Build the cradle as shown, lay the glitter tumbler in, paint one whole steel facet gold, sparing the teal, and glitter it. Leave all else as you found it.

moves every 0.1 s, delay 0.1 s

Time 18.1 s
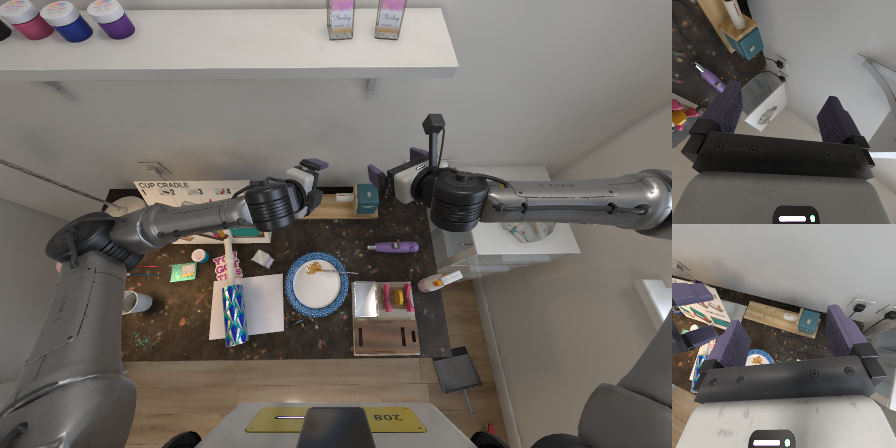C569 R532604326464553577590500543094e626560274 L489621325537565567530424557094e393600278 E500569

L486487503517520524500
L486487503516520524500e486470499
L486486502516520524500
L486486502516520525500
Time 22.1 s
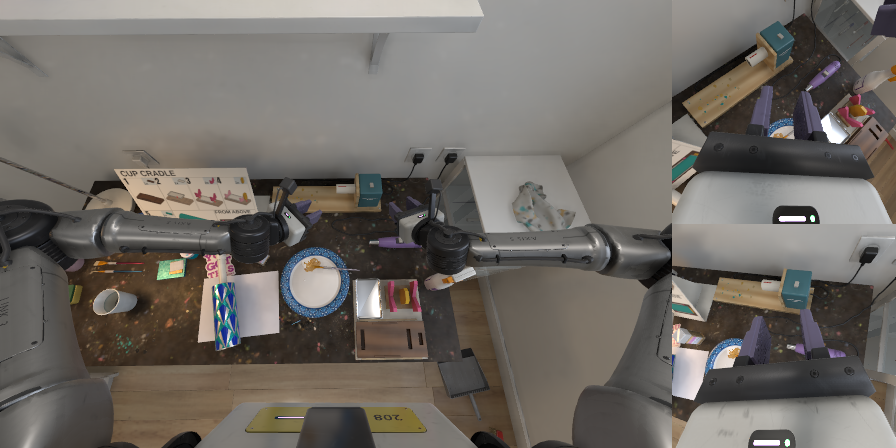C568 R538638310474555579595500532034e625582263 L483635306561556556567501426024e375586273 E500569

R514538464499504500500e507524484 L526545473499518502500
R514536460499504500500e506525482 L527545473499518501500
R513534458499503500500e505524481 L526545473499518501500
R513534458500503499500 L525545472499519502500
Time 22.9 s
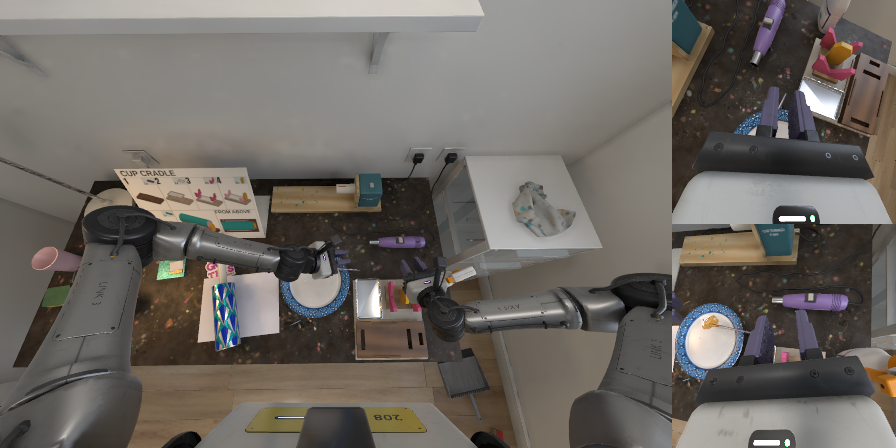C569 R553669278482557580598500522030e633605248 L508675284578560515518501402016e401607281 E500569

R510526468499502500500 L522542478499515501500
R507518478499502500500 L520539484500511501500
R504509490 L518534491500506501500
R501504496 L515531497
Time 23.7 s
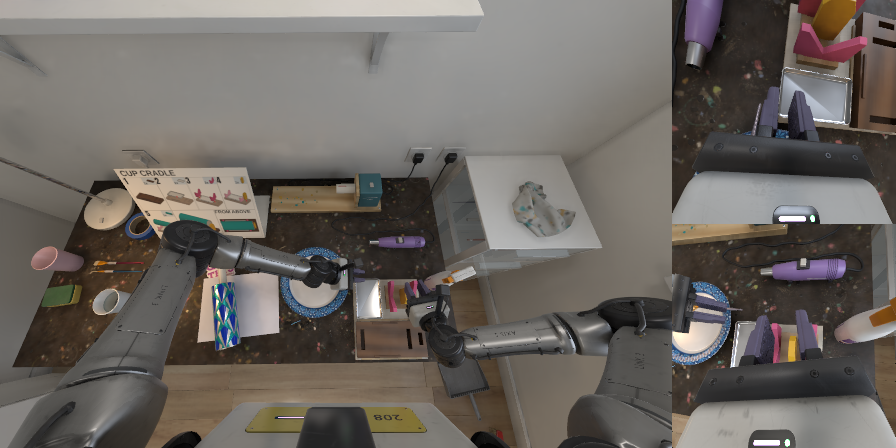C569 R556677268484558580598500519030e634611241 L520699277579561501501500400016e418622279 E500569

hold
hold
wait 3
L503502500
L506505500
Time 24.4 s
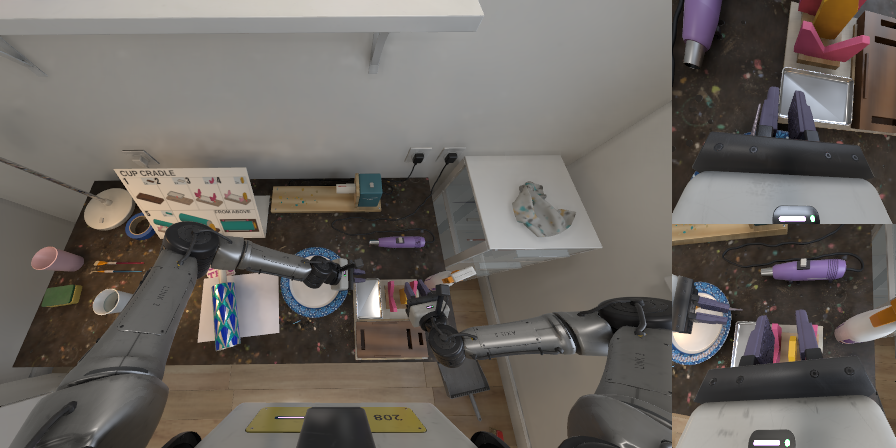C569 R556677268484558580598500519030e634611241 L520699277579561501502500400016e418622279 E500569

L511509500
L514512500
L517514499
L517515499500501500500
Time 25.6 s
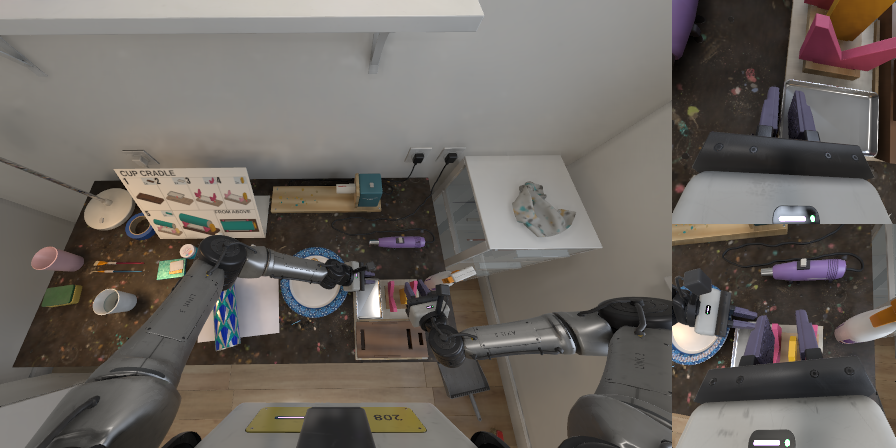C569 R556677268484558580598500519030e634611241 L531712277579561501501500400016e431632274 E500569

L500500500500500500484
hold
hold
hold
hold
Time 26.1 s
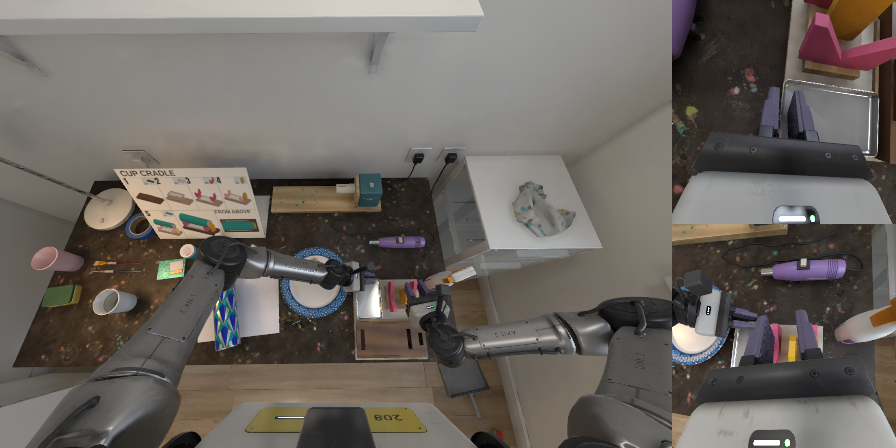C569 R556677268484558580598500519030e634611241 L531712277579561501501500400010e431632274 E500569

hold
R500500499
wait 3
L500498499
L500495499
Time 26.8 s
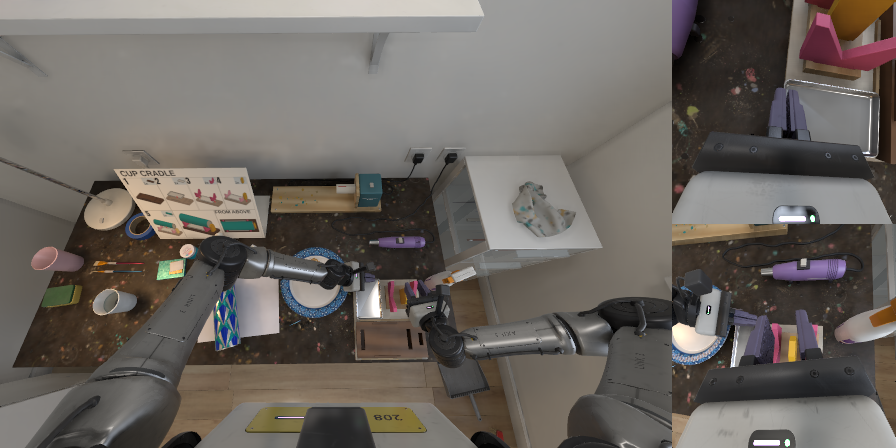C569 R556677268484558580598500519030e634611241 L531712277579561501501500400002e431632274 E500569

L498488498499498500500
L495482496499495500500
L490476492499490500500
L487474489500485500500e467506487
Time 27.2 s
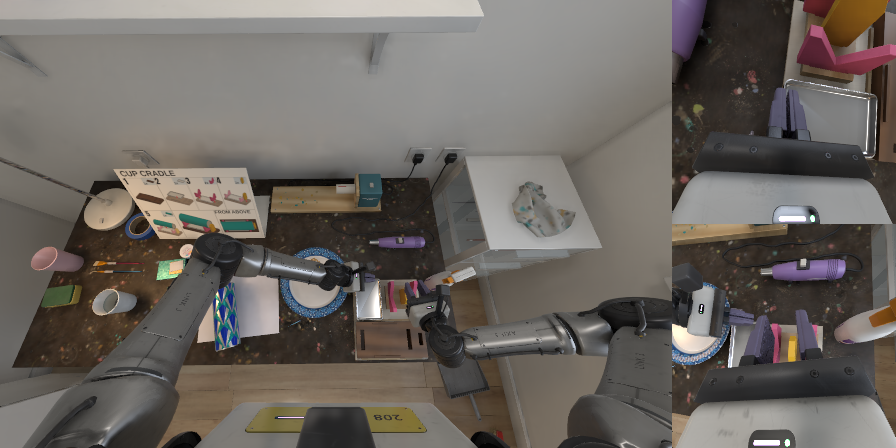C569 R556677268484558580598500519030e634611241 L529706276579562505506500400002e425630275 E500569

L485480485501483500500
L486490481500482500500
L488496479500481499500
L489499479500480499500
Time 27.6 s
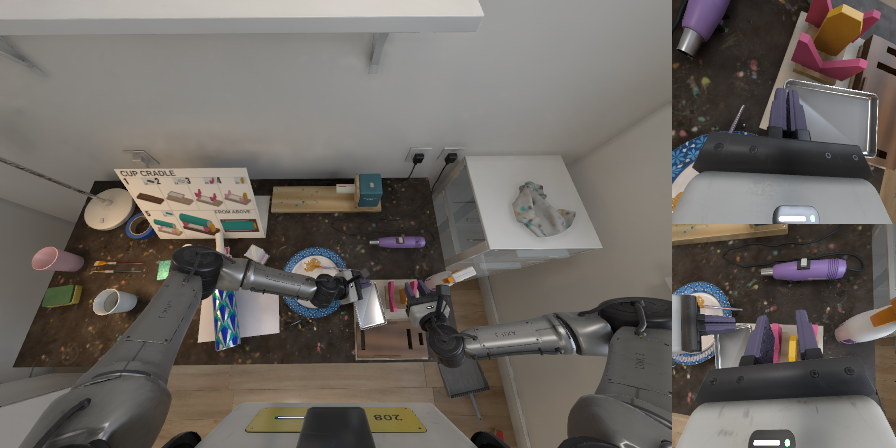C569 R556677268484558580598500519030e634611241 L524700271576562521527500404002e416635267 E500569

L488500479501480500500
L487500479500480500500
L488500479500481500500
L488501478500481500500
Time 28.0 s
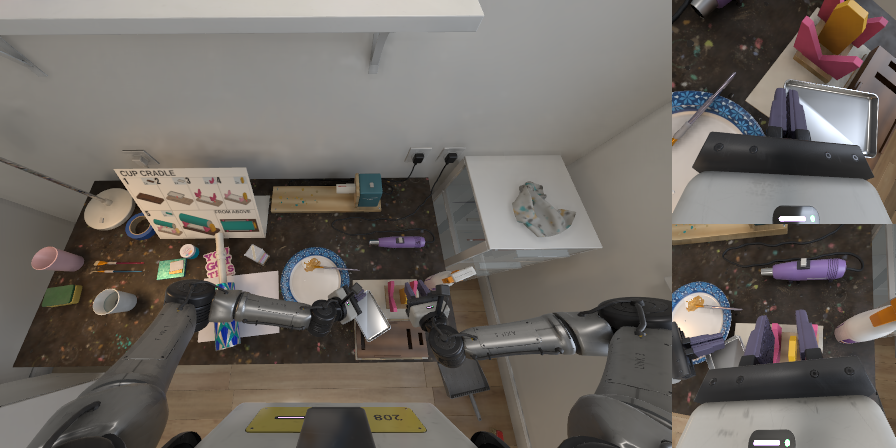C569 R556677268484558580598500519030e634611241 L518699261566562544555500417002e410649245 E500569

L492501479500481500500
L496501479500481500500
L503501480501481500500
L506502480501480500500
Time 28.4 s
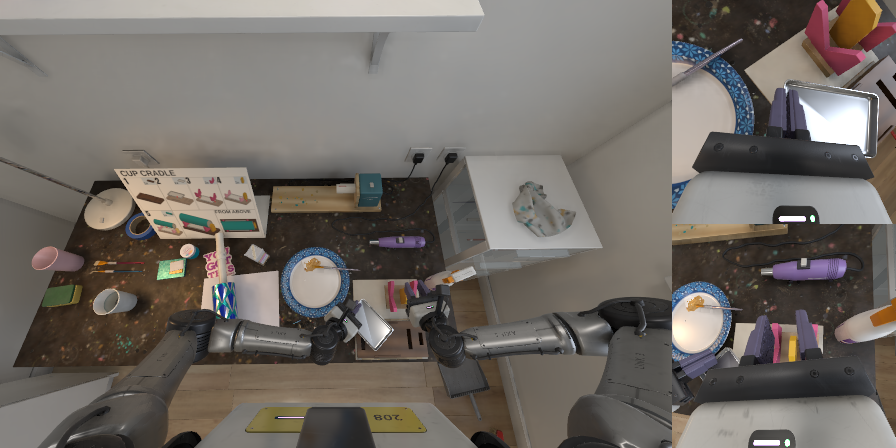C569 R556677268484558580598500519030e634611241 L515699252551562560576500435002e413656229 E500569

L508502481500480500500
L508502480500481500500
L508502481500481500500
L508502480500481500500
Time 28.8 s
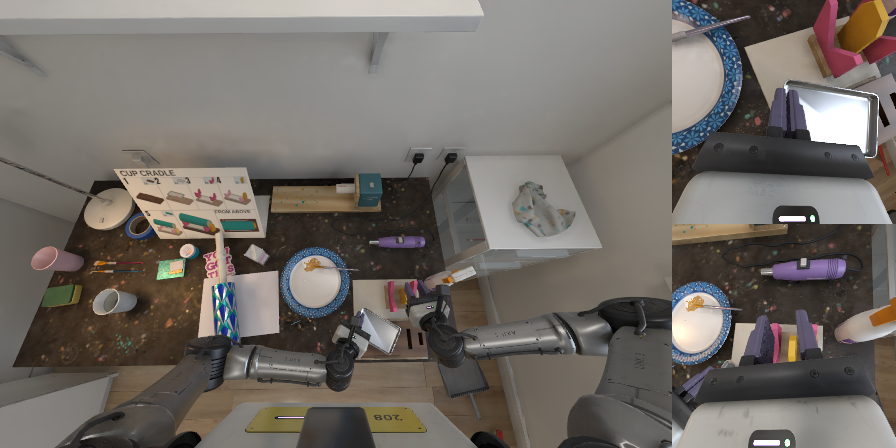C569 R556677268484558580598500519030e634611241 L519700244533561572591500458002e424662215 E500569

L508502480500481500500
L507502480500481500500
L507502480500482500500
L506502481500483500500
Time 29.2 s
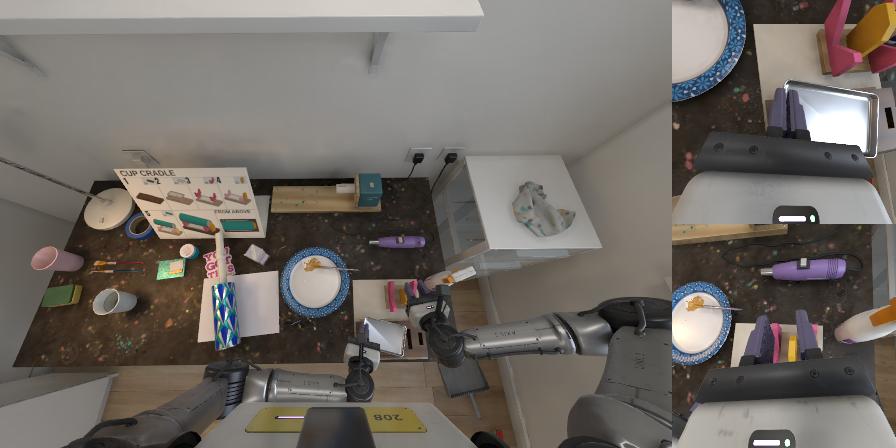C569 R556677268484558580598500519030e634611241 L522701236512561578599500484002e436663202 E500569

L505501486500487500500
L503501491500492500500
L501500496500496500500
hold
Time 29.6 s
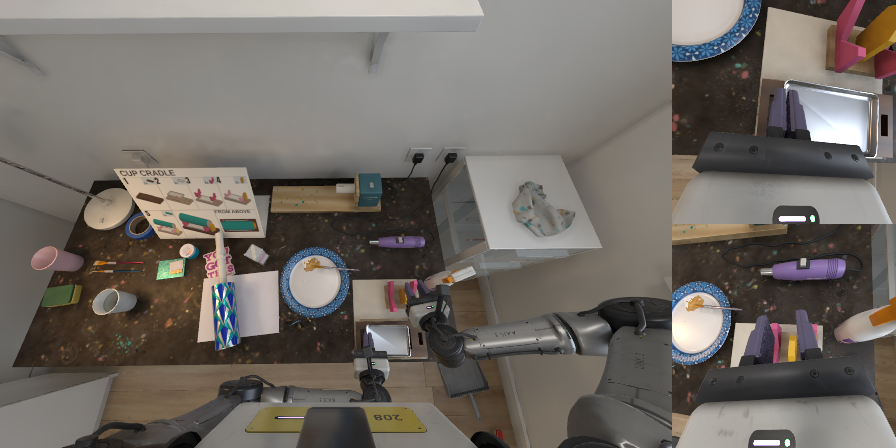C569 R556677268484558580598500519030e634611241 L523702231499561579600500501002e443663196 E500569

hold
L500501500
hold
hold
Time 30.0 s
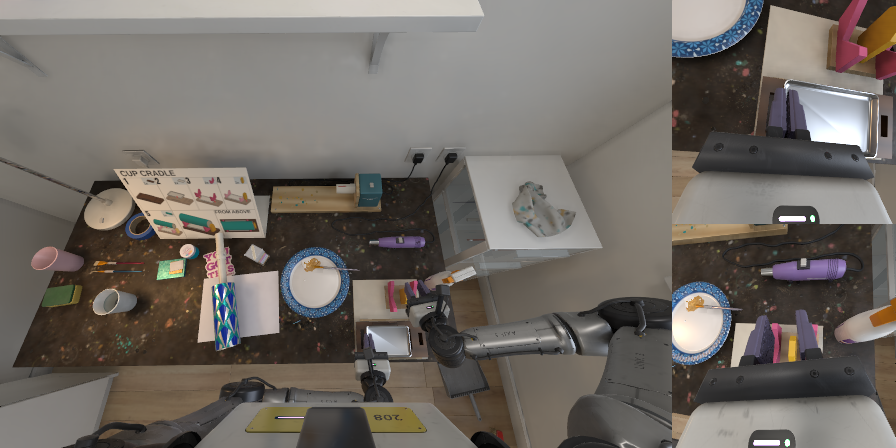C569 R556677268484558580598500519030e634611241 L523702231499561579600500501002e443663196 E500569

hold
L500501501502499500500
L499503502504499499500
L499505501505500499500
L499506500505500500500
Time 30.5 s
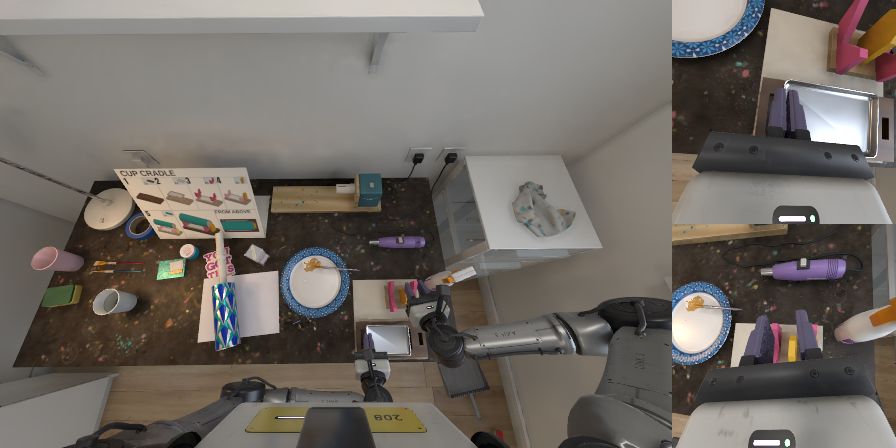C569 R556677268484558580598500519030e634611241 L523703231499558582600500502002e443663196 E500569

L500505499
L500505499
L500503499
L500502498
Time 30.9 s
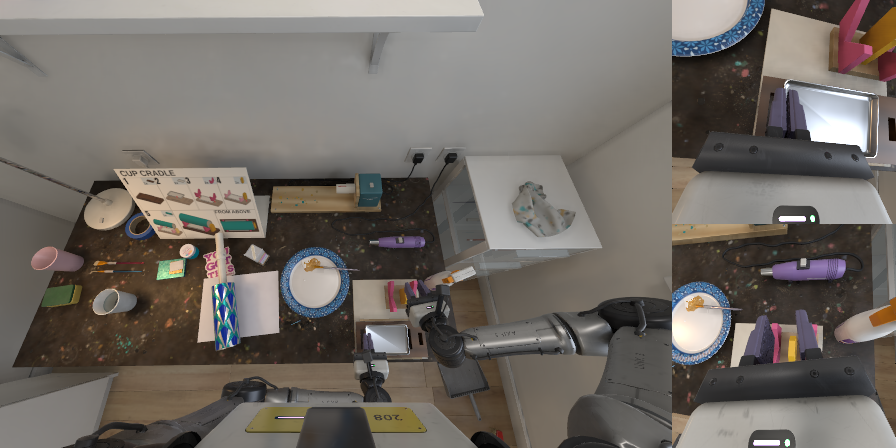C569 R556677268484558580598500519030e634611241 L523705231498555583600500502002e444663196 E500569

L500502499497500500500
L500503500495500500500
L500503501495500500500
L500503501496500500500
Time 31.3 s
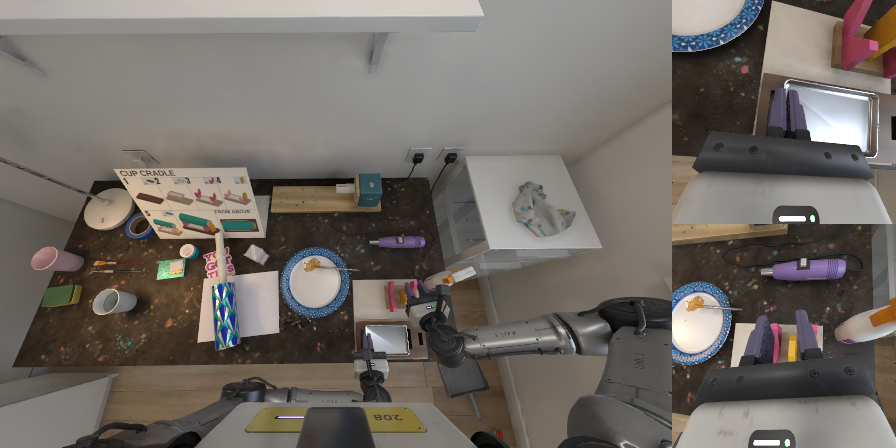C569 R556677268484558580598500519030e634611241 L523706231498560580600500502002e444663196 E500569

hold
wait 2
L500500500500500500512
hold
hold
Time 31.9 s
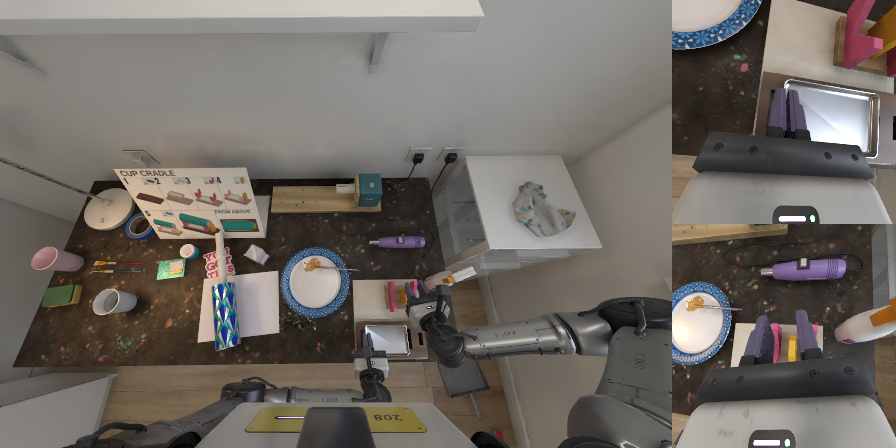C569 R556677268484558580598500519030e634611241 L523707231498561579600500502002e444663196 E500569

hold
hold
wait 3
L500498500
L499494501
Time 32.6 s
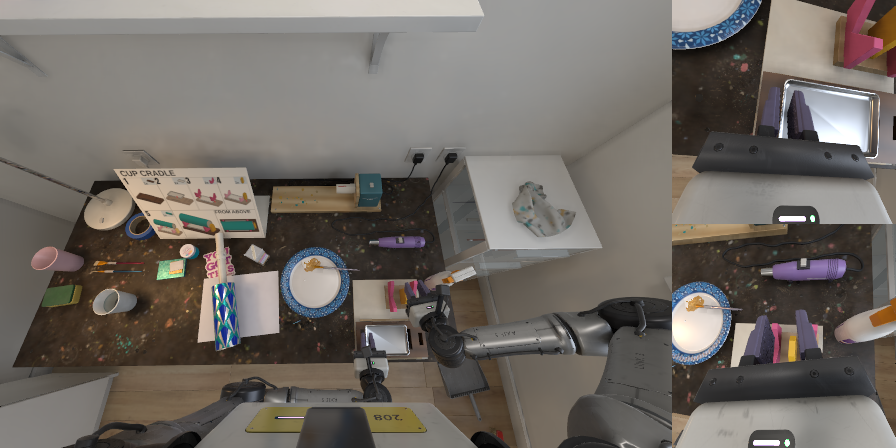C569 R556677268484558580598500519030e634611241 L523707231498561579600500502014e444663196 E500569

L497488501
L492483503499500499500
L482476506497501497500
L471471510496501494500
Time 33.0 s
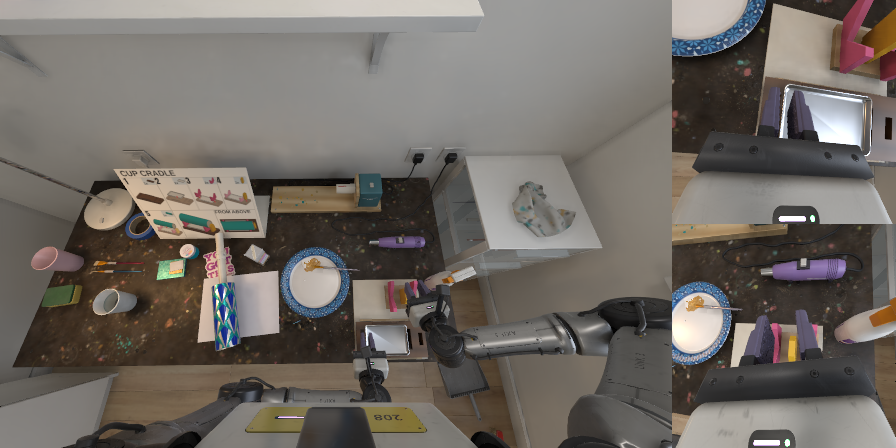C569 R556677268484558580598500519030e634611241 L522702231499562579600499502014e441663196 E500569

L462470514496500492500
R499500499 L457473515496499491529e450494509
R497502495499502500500 L453479517498496489500e446490509
R494505489498503499500 L449485519501493487500e444486507
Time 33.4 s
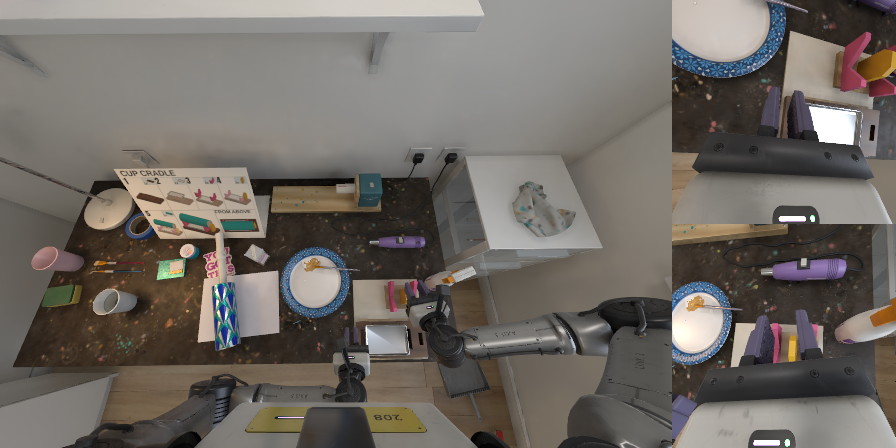C569 R556677267484558580598500519030e634611241 L508690236506566575599489502014e423662198 E500569

R489510478495506499500 L446490520503491485500
R485514468493509499500 L446492520503491485500
R484517464493510500500 L445492520503491485500
R485519468494509500500 L445492520503490485500
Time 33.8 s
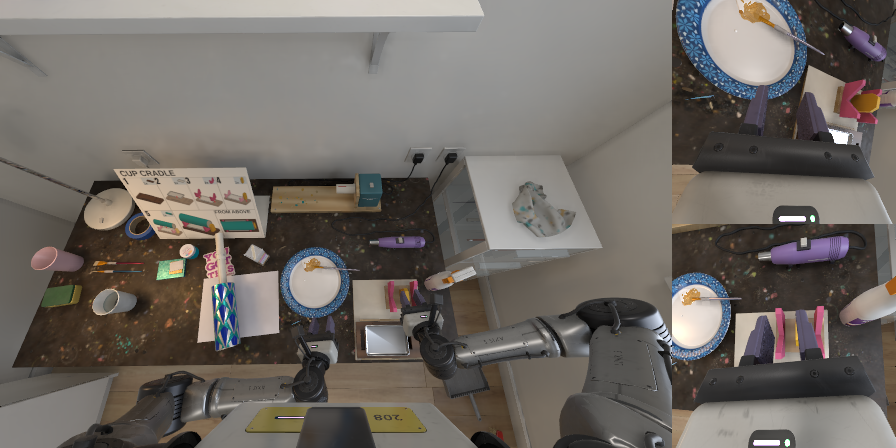C569 R552681259491563577599500511030e629619241 L486685244511563577594469512042e400654200 E500569

R490522478495506499500 L446493520503490485500
R494523488497503499500 L447493520503491485500
R498518495e491509501 L447493520503492486500e454459506
R499511499 L448493519501494486500
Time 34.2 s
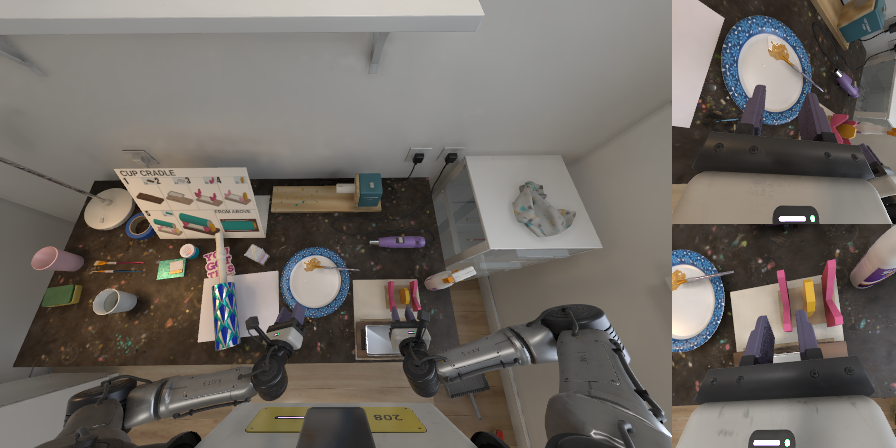C569 R548689249498568573600500502030e621630239 L464682252513557581583449522043e379640200 E500569

R500505501 L452496518498499489500
R500503500 L457498515494505491500
L461500513491510494500
L463501512489514495500
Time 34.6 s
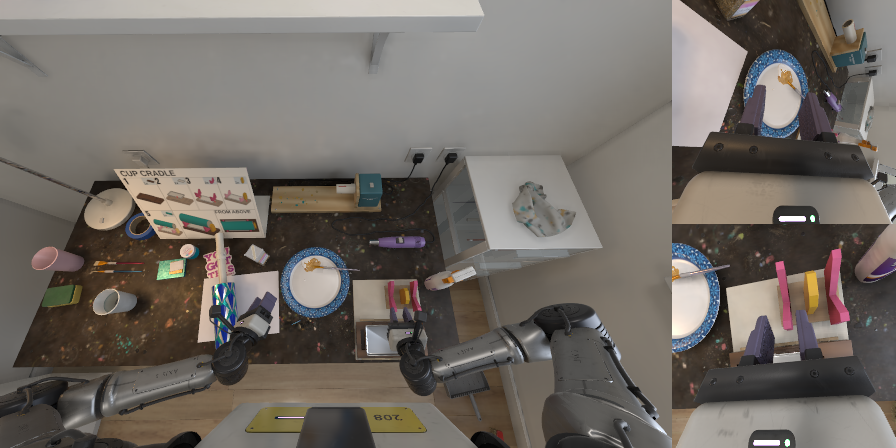C569 R547693249498568573600500502030e620631239 L442680260523558578573436525043e358616205 E500569

L463502512488516495500
L463502511488516495500
L463501510488515496500
L465500510489515496500
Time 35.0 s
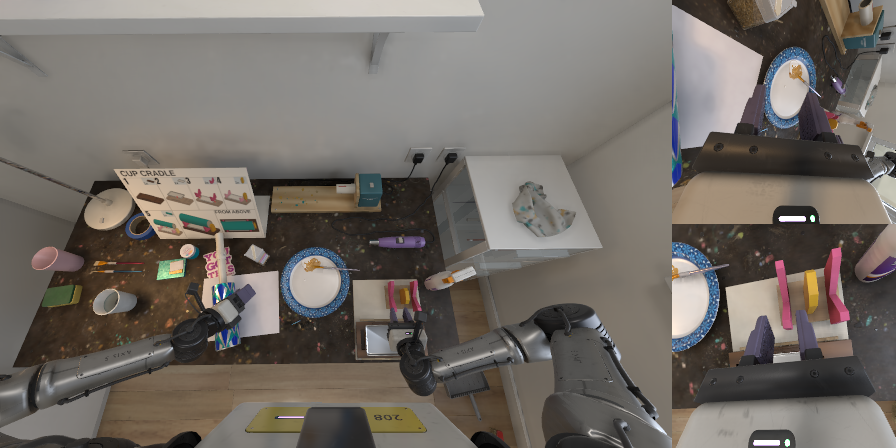C569 R547693249498568573600500502030e620631239 L427681264543567561573435520043e350596209 E500569

L473500508491512496500
L481500505494509497500
L486501503495507498500
L486500504495506498500
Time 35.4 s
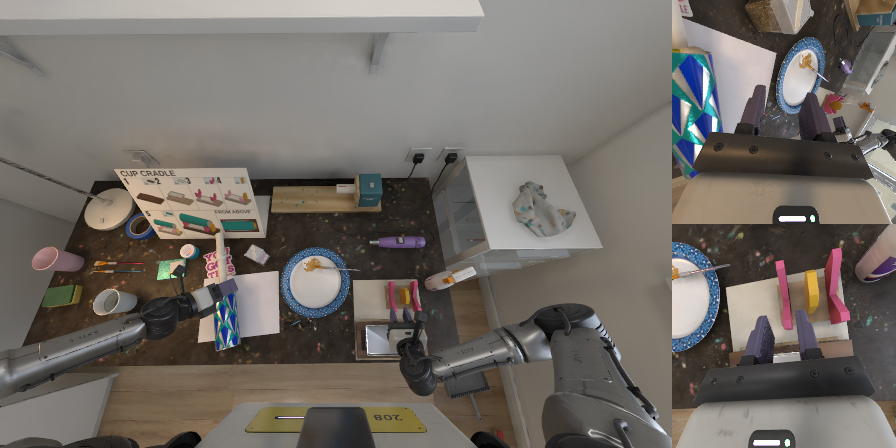C569 R547693249498568573600500502030e620631239 L416681267555570545573433516043e348588212 E500569

L485500505496506498500
L480503506494507498500
L473507507492509497500
L470512509492508496500
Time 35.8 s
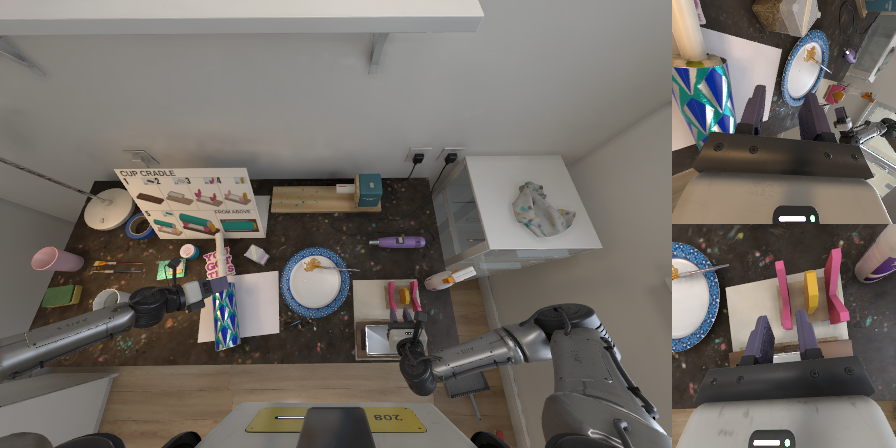C569 R547693249498568573600500502030e620631239 L409682269561572534572432515043e348584216 E500569

L473519508494505495500
L477523507496502496500
L478525508497501496500
L478525508497501496500
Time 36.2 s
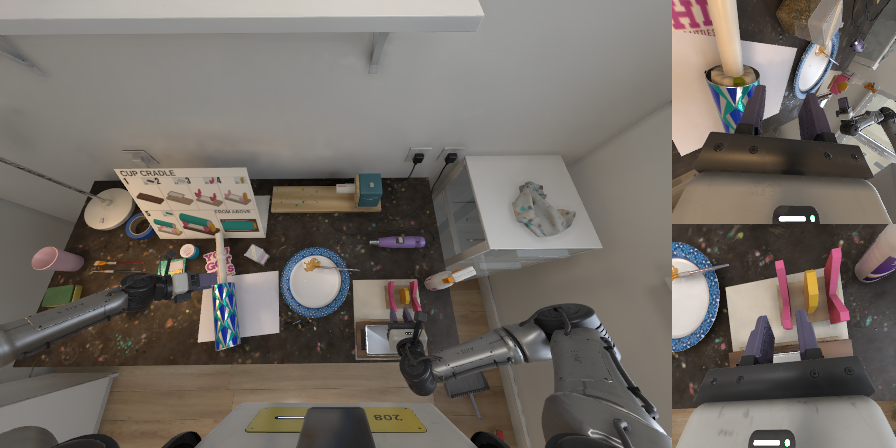C569 R547693249499568573600500502030e620631239 L398689273567570524568429515043e350591220 E500569

L479523507497501496500
L484518505497500497500
L489513504498500499500
L494506502499500500500
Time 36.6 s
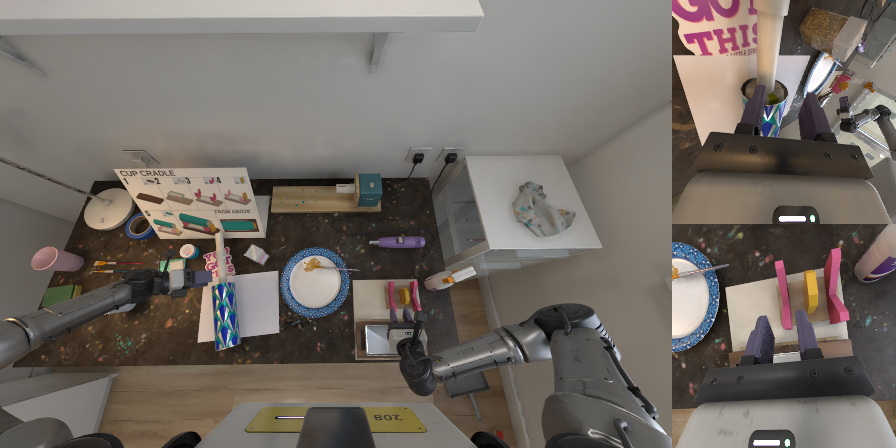C569 R547693249499568573600500502030e620631239 L390698275572567520564426518043e352598224 E500569

L498502501
hold
hold
R500502502
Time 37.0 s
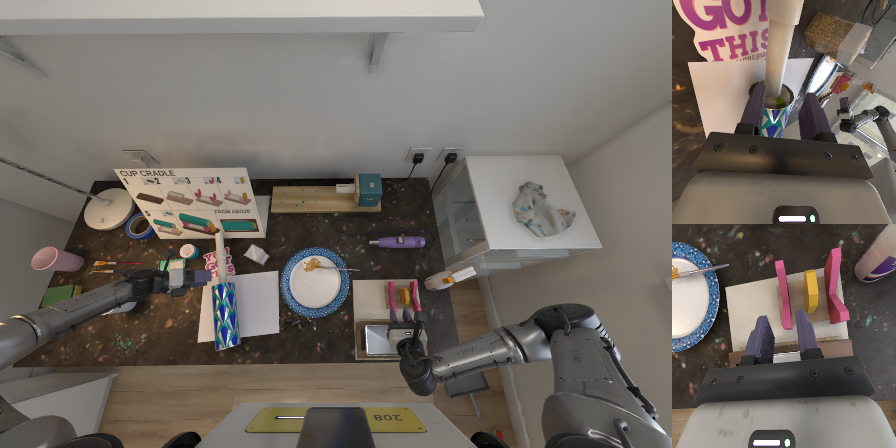C569 R547693249499568573600500502030e620631239 L389699276571567520565426518043e353598224 E500569

R500506504
R500511508
R500514510
R500517512
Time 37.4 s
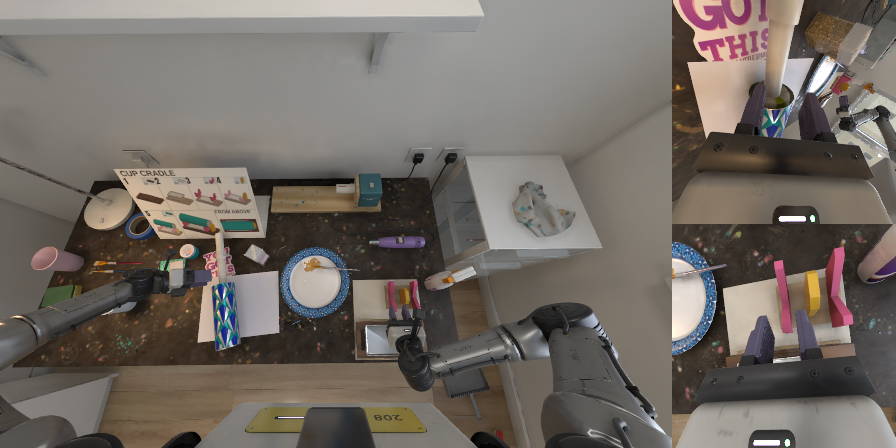C569 R547697252499568573600500502030e619631240 L389699276571567520565426518043e353598224 E500569

R500518512
R500518512
R500516511
R500512508
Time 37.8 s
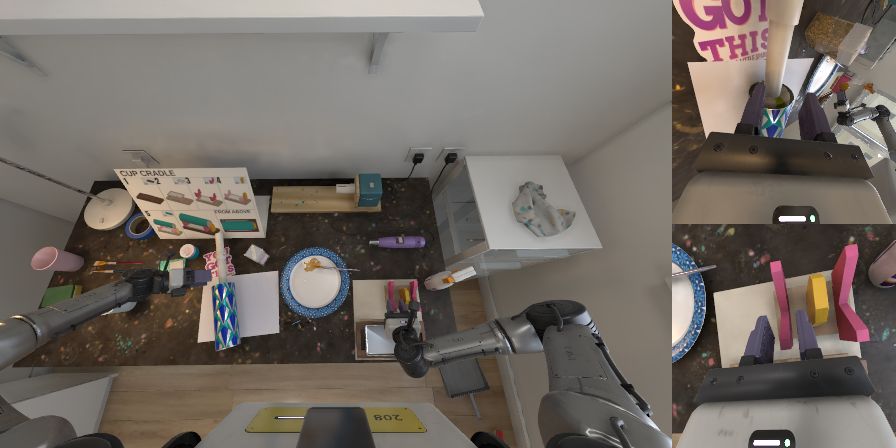C569 R547704257499568574600500502030e617633241 L389699276571567520565426518043e353598224 E500569

R500508505
R500504503
hold
hold
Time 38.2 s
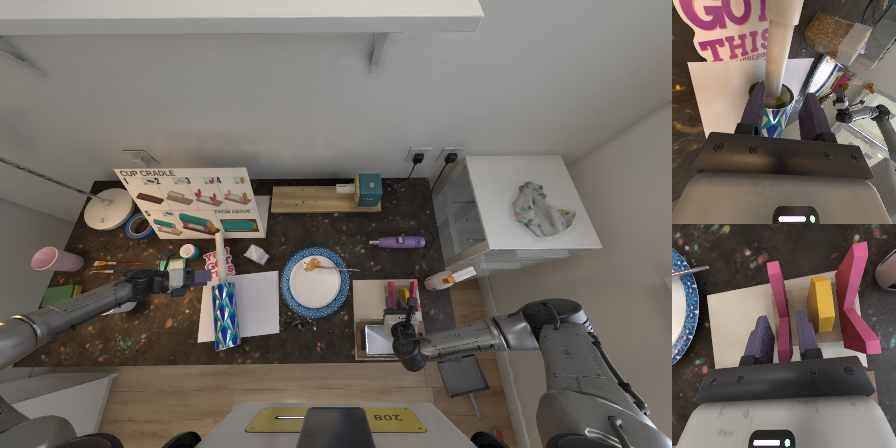C569 R547706258499568573600500502030e616633242 L389699276571567520565426518043e353598224 E500569

R500500499500500500470
hold
R500500500
hold
hold
